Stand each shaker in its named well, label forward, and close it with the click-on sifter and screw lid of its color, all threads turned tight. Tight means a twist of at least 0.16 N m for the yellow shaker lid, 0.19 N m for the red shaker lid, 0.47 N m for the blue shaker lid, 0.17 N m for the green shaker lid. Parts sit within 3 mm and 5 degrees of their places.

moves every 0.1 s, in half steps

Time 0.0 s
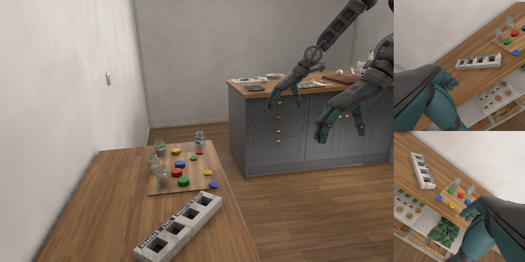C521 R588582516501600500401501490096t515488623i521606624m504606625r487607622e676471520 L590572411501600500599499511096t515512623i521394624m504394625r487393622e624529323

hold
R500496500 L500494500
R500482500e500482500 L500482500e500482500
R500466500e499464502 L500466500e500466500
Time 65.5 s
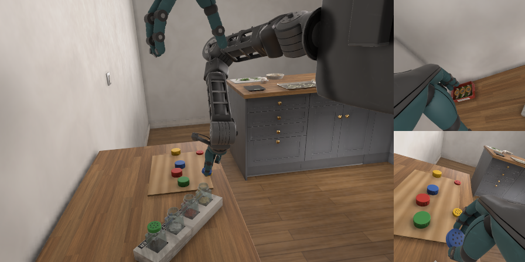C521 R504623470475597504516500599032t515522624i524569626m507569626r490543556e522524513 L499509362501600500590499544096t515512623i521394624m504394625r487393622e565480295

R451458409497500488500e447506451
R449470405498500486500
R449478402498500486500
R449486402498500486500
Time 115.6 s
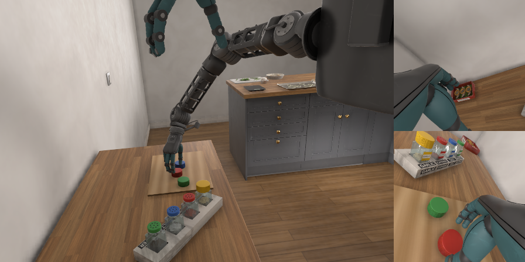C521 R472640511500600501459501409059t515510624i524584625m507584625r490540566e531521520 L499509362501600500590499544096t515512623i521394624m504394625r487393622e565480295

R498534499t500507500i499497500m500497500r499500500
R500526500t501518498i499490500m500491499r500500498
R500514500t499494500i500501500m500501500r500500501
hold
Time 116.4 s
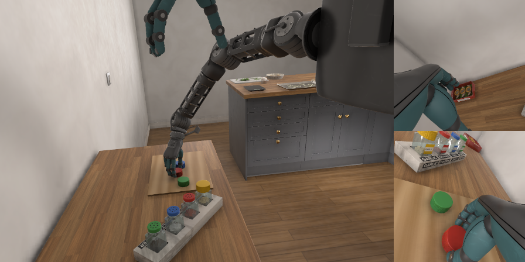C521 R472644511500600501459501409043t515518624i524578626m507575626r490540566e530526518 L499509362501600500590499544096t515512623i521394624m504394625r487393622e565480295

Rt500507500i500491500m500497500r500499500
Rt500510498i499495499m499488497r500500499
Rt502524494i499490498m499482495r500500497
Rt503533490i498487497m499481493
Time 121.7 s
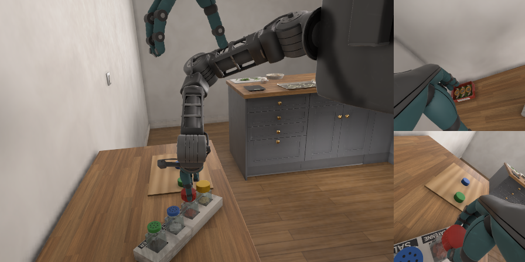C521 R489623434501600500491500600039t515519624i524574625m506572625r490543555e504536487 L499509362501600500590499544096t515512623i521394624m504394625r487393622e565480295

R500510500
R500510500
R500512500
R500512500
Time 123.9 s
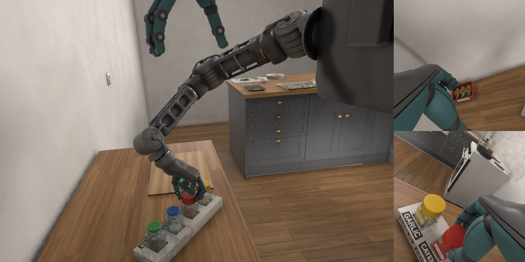C521 R489626434500600501597500476038t514520624i525573625m507572625r490543555e511540495 L499509362501600500590499544096t515512623i521394624m504394625r487393622e565480295

R497504500499618502500
R498504503499618502500
R498504503499618502500
R498504503499616502500
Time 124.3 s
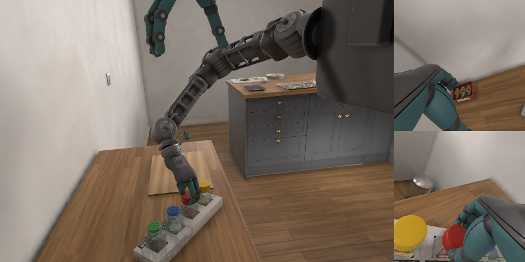C521 R488626434500600501543501410038t514520624i525574625m507572625r490543555e521532510 L499509362501600500590499544096t515512623i521394624m504394625r487393622e565480295

R499502504499598502500t505533489
R499502504499580502500
R499502502499562502500
R502502501499532502500i497485496
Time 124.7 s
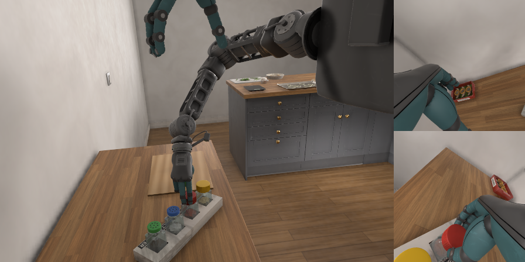C521 R488626434501600501490501401038t516520624i525574625m507572625r490543555e527524516 L499509362501600500590499544096t515512623i521394624m504394625r487393622e565480295

R502502501t501521495i498491498m499487496
R502502501502500501500t500504500i500498500m500498500
Rt500498500i501502500m500502500
Rt500496500i500504500m501504500
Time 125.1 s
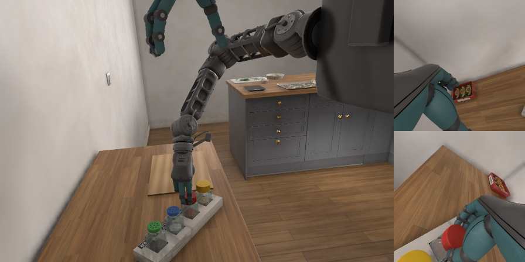C521 R488626434500600501489501401042t517518624i525576625m507574626r490543555e527524517 L499509362501600500590499544096t515512623i521394624m504394625r487393622e565480295

Rt500493500i500508500m500508500r500499502
Rt499493500i499508500m500508500r500499505
Rt499496500i499504500r500498507
Rt499500500i499499500m500501500r500498507
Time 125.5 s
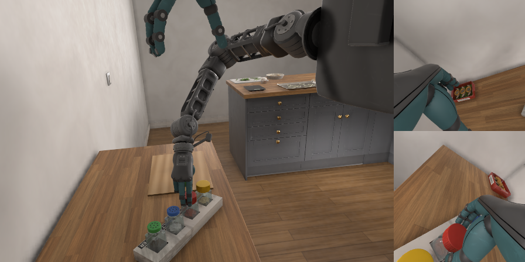C521 R488626434500600501489501401057t516511624i524583625m507582626r490541561e527524517 L499509362501600500590499544096t515512623i521394624m504394625r487393622e565480295

Rr500499505
Rr500500503
R500498500500488500500r500500502
R501494498500460500500
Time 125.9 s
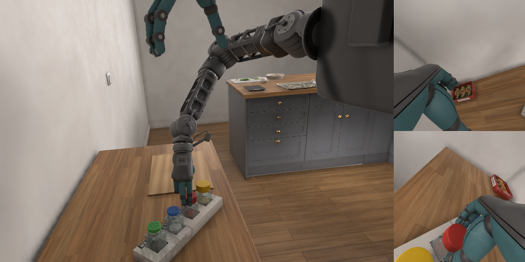C521 R488626434500600501496501400054t515512624i524581625m507581626r490540565e527524517 L499509362501600500590499544096t515512623i521394624m504394625r487393622e565480295

R501490498500434500500
R501490498500412500500
R500492500501394498500
R500494500501384498500e451548441
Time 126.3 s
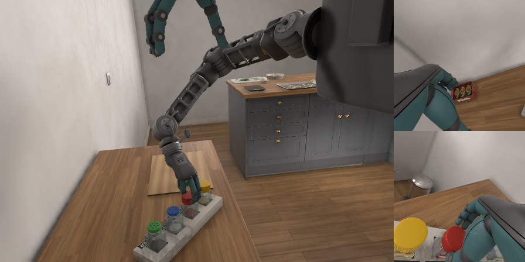C521 R489624434500600500561500421054t515512624i524581625m507581626r490540566e522531511 L499509362501600500590499544096t515512623i521394624m504394625r487393622e565480295

R498498499500382500500
R500500500500382500500
R500502500503382500500
R499502502503382502500
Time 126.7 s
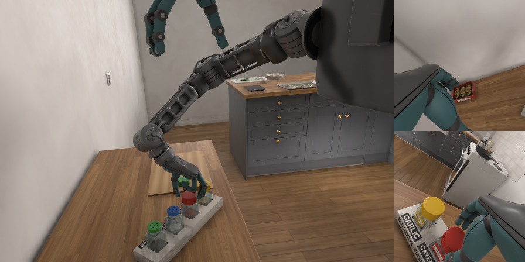C521 R489624434500600499600500497054t515512624i524581625m507581626r490540566e512539497 L499509362501600500590499544096t515512623i521394624m504394625r487393622e565480295

R500500500502380501500e463508443
R499500502502380501500
R497502500503382502500
R500506500503382502500
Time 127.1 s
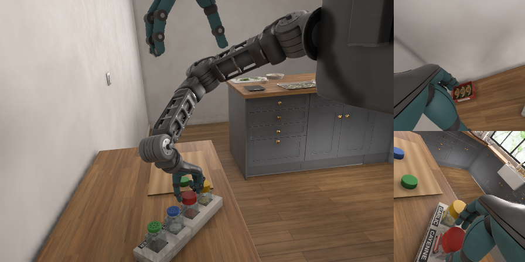C521 R489624434501600499566500575054t515512624i524581625m507581626r490540566e506541487 L499509362501600500590499544096t515512623i521394624m504394625r487393622e565480295

R500508500502382501500
R500510500500390500500
R500510500500402500500t500503500i500496500m500496500
R501506498502438501500t500512500i500488500m500487500
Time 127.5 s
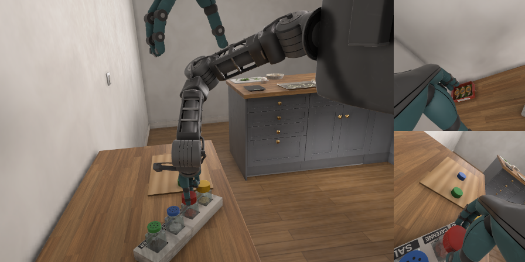C521 R489626434501600500495500600050t515514624i524579625m507579626r490540566e505539486 L499509362501600500590499544096t515512623i521394624m504394625r487393622e565480295

R501502498502476501500i500488500
Rt500502500i500499500m500499499
R500502500t500513497i499497499m499496497r500500499
R500502500t502526493i498491497m499490495r500500497
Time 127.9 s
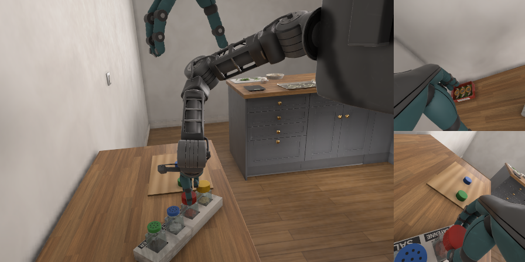C521 R489626434501600501490499599041t515519624i524575625m506575625r490540565e505539486 L499509362501600500590499544096t515512623i521394624m504394625r487393622e565480295

Rt503533490i498485497m499485495
Rt503530491i499485497r500500497
Rt503532490i499482496m500481494r500500497
Rt502530491m500482495
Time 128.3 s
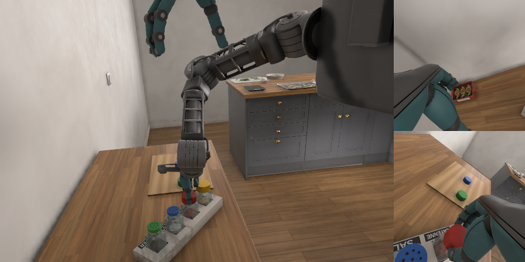C521 R489626434501600501490500600039t515520624i524574625m506574625r490540561e505539486 L499509362501600500590499544096t515512623i521394624m504394625r487393622e565480295

Rt501522494i498487497m500487496r500500497
Rt501523494r500501497
R500500500500502500500i498489498m499488497
R500500500498526499500t502525494r500501497
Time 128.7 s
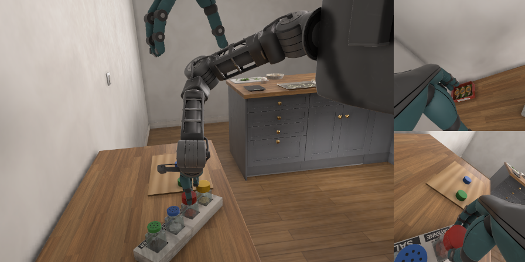C521 R489626434501600500493500600039t515519624i524573625m506574625r490541558e505539486 L499509362501600500590499544096t515512623i521394624m504394625r487393622e565480295

R502500501498556499500
R502500501500584500500
R500500500500602500500t503524494m500487496r500501499
R500502500500610500500t503526493i499487497m500486496e506506505
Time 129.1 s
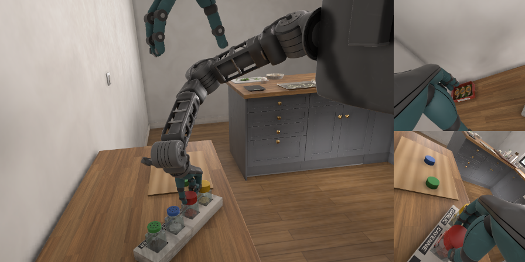C521 R489626434501600500555500583039t514520624i524573625m506574625r490542556e505542485 L499509362501600500590499544096t515512623i521394624m504394625r487393622e565480295

R500502500500610500500t503529492i498485497m500485495
R500500500500610500500t504532490i498484496m500483494r500501500
R500500500499612502500t504534489i498483496
R500500500499612502500t503528493i498486497m499485496
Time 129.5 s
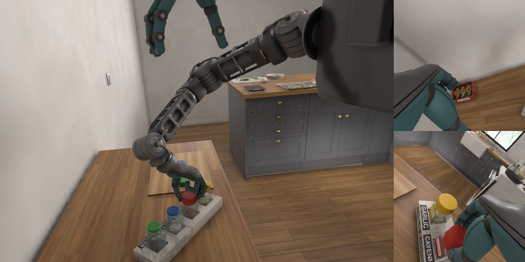C521 R489627434500600500599500514039t515520624i524573625m507574625r490543556e509542490 L499509362501600500590499544096t515512623i521394624m504394625r487393622e565480295

R499500502499612502500t503527493i498487497m499486496
R499500502497610500500t504530491i498485496m499484495
R500500500497610500500t504534489i498483496m499483494
R500500500500600500500
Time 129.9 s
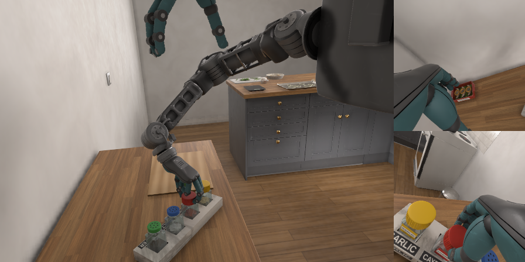C521 R489627434500600501578500437039t515520624i524573625m506574625r490543556e517537503 L499509362501600500590499544096t515512623i521394624m504394625r487393622e565480295

R499500502500584500500
R499500502499564502500
R499500502500550503500
R498500499500544503500
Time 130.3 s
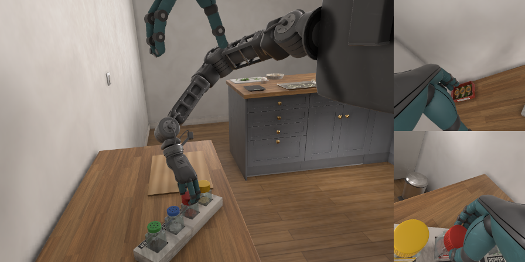C521 R489627434501600501541501409039t513520624i524573625m506574625r490543556e523531511 L500509362501600500590499544096t515512623i521394624m504394625r487393622e565480295

R497500500499540502500
R497500500499532502500t508533489
R497500500500522503500
R497500500502516501500
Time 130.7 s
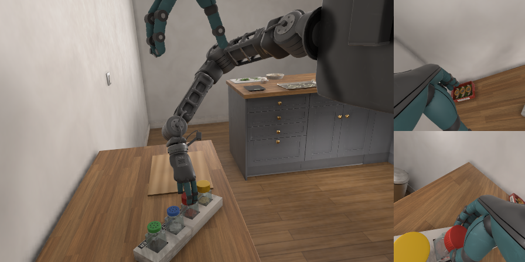C521 R489627434501600501521500402038t511520624i524572625m506575625r490543556e525528514 L500509362501600500590499544096t515512623i521394624m504394625r487393622e565480295

R497500500502514501500t510533489m499482494
R497500500500514503500
R499500502500498500500
Rt511534489
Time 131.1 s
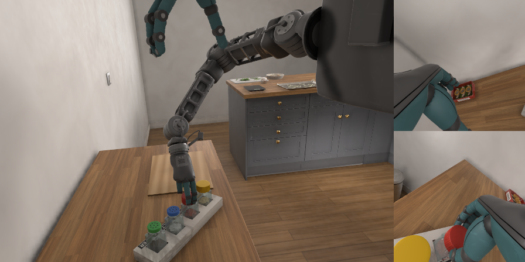C521 R489627434501600500518500402039t513520624i524573625m506574625r490543556e526527515 L499509362501600500590499544096t515512623i521394624m504394625r487393622e565480295

hold
R500500500
hold
Rt507526493i498487497m499486496
Rt502509499i499496499m500495499
Rt500499500i500501500m500501500
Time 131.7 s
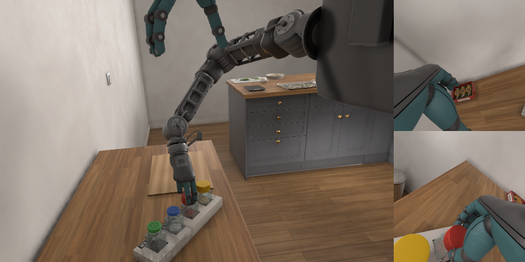C521 R489627434501600501519500402040t513519624i524573625m506575625r490543556e525528515 L499509362501600500590499544096t515512623i521394624m504394625r487393622e565480295

Rt500497500i500503500m500503500
Rt501496500i500505500m500505500
Rt502492500i500508500m500508500r500498504
Rt502494500i499507500m500505500r500499505
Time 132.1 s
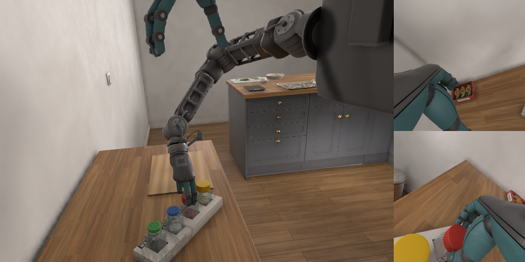C521 R489627434501600501518501402053t514513624i524580625m506582625r490542558e525528515 L499509362501600500590499544096t515512623i521394624m504394625r487393622e565480295

Rt501497500i499503500m500501500r500499505
Rt500501500r500499506
Ri500499500
R500496500t500501500r500499504
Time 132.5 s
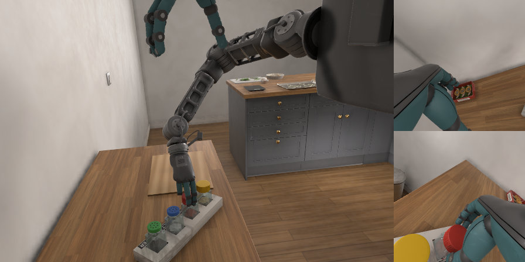C521 R489627434501600501518501402054t515512624i524581625m506581625r490541564e525528515 L499509362501600500590499544096t515512623i521394624m504394625r487393622e565480295

R500476500
R499454504t500496500i500504500m500504500
R495450526500504500500
R492458551500508500500
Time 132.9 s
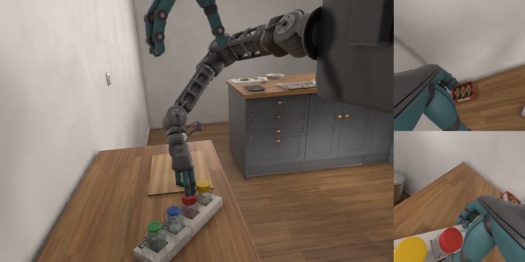C521 R488618438501600501516501401060t515509624i524585625m506584625r490541566e527522517 L499509362501600500590499544096t515512623i521394624m504394625r487393622e565480295

R488476583500512500500
R484494605500514500500
R481508616500516500500
R483516617500518500500
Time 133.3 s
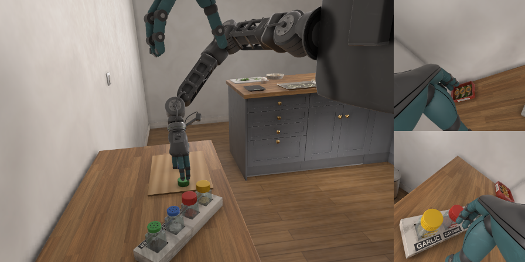C521 R485617460501600501505501400061t515509624i524585625m506585625r490541566e534511522 L499509362501600500590499544096t515512623i521394624m504394625r487393622e565480295

R483520617500520500500
R483524617500520500500
R482528614500520500500
R482530614502522501500
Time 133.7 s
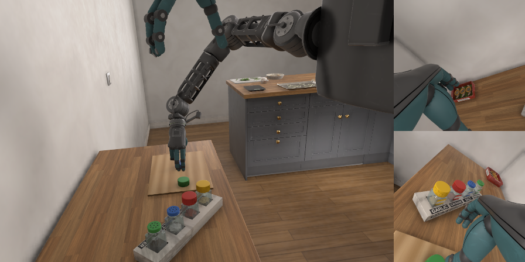C521 R481622486500600500490500401061t515509624i524585625m506585625r490541566e536507523 L499509362501600500590499544096t515512623i521394624m504394625r487393622e565480295

R482532614502522501500
R484534612500520500500
R482536611500518500500
R482538608502516501500
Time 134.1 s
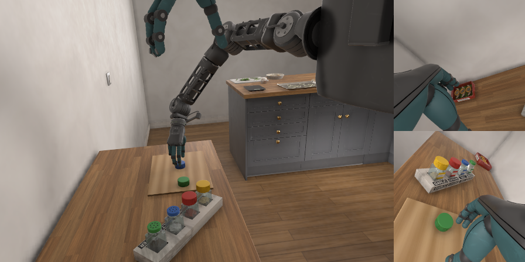C521 R477629510500600500475500403061t515509624i524585625m506585625r490541566e535512523 L499509362501600500590499544096t515512623i521394624m504394625r487393622e565480295

R485538601502514501500
R489536589503512500500
R489530564503510500500
R493522542
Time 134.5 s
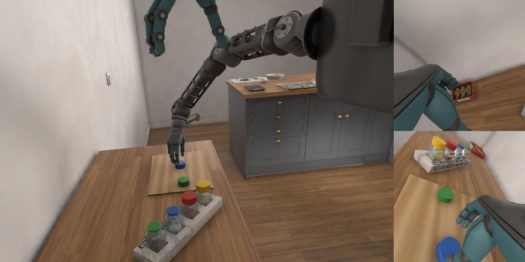C521 R474636527500600501467501406061t515509624i524585625m506585625r490541566e531524519 L499509362501600500590499544096t515512623i521394624m504394625r487393622e565480295

R496512522500502500500
hold
hold
R500500500
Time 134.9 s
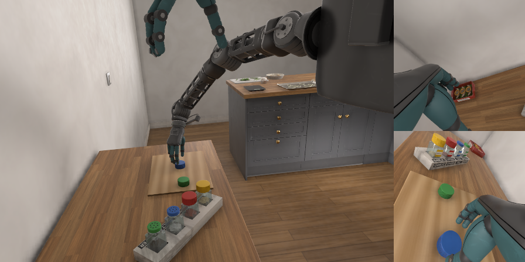C521 R474637529500600501467501406061t515509624i524585625m506585625r490541566e531527518 L499509362501600500590499544096t515512623i521394624m504394625r487393622e565480295

R500504500t500503500i500496500m500496500
R500518500t501509500
R500532500t500503500m500497500
R500534500t501510499i500496500m500495499r500500499
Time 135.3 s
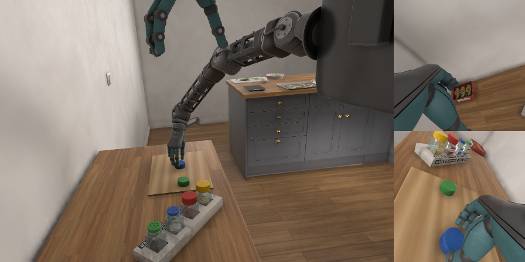C521 R474642529500600501467501406052t515514624i524581625m506581625r490541566e530531517 L499509362501600500590499544096t515512623i521394624m504394625r487393622e565480295

R502526501t500498500i500499500m500499500r500500501
R502512501502500501500m500501500
R500504500i500501500r500500501
Ri500501500m500501500
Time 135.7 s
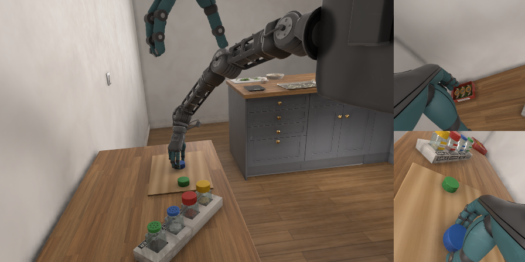C521 R474644529500600501467501406053t515513624i524581625m506581625r490541566e529535515 L499509362501600500590499544096t515512623i521394624m504394625r487393622e565480295

Rt500506500i500494500m500494500
Rt500512500i500488500m500488500
Rt500512500m500488500
Rt500507499i500497499m500498499r500500499
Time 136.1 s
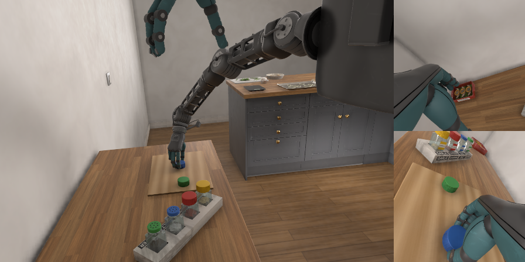C521 R474644529500600501467501406041t515517625i524573626m506573626r490541566e529535515 L499509362501600500590499544096t515512623i521394624m504394625r487393622e565480295

Rt502521495i499493498m500494497r500500497
Rt503533490i498487497m499489495
Rt503533489i498484496m499486495r500500497
Rt503533489i498480495m499483494r500500497
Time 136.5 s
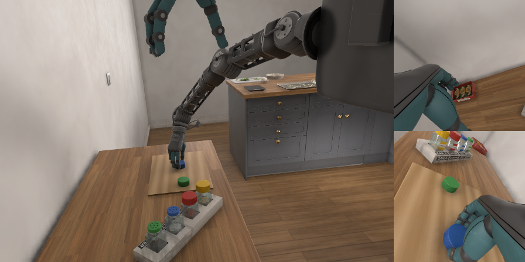C521 R474644529500600501467501406039t515521624i524575625m506575625r490541563e529535515 L499509362501600500590499544096t515512623i521394624m504394625r487393622e565480295

Rr500500497
Rr500500497
Rm500483495r500500497
R500496500
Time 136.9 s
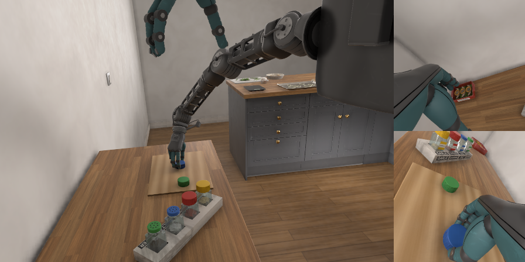C521 R474644529500600501467501406039t515521624i524575625m506574625r490541559e529535515 L499509362501600500590499544096t515512623i521394624m504394625r487393622e565480295

R501474496500492500500r500501497
R500448487500480500500
R497430463500458500500
R502428434498440499500r500501499
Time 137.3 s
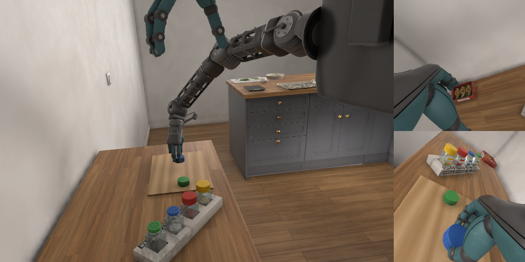C521 R474633523499600502489501401039t515521624i524575625m506574625r490542557e530525518 L499509362501600500590499544096t515512623i521394624m504394625r487393622e565480295

R502440417498430499500
R503454415501426498500
R501464416501426498500
R502470417498428499500
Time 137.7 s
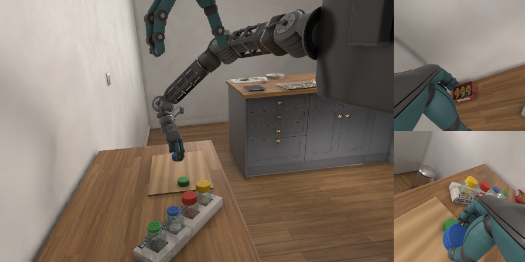C521 R475623505499600501542502409039t515521624i524575625m506574625r490542556e530520519 L499509362501600500590499544096t515512623i521394624m504394625r487393622e565480295

R503476420498428499500
R501478421500426497500
R500480423501426498500e468514476
R502484424500428500500
